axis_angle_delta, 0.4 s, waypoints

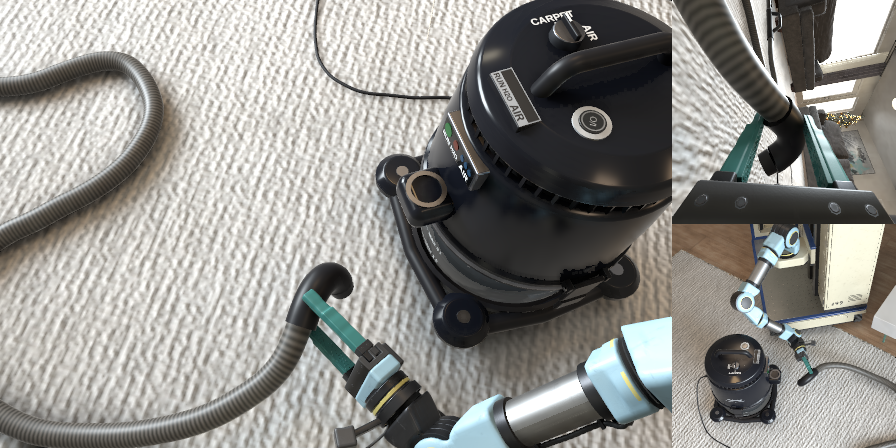R 727 -105 144, 97 21 -8, 13 -27 95, 48. Camera 527 8 896, 35 -25 -90, -51 -86 4

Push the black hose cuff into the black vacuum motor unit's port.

position: -0.1 0.0 -3.8; rotation: -0.96 0.23 0.15 7.3; gripper: 3.7
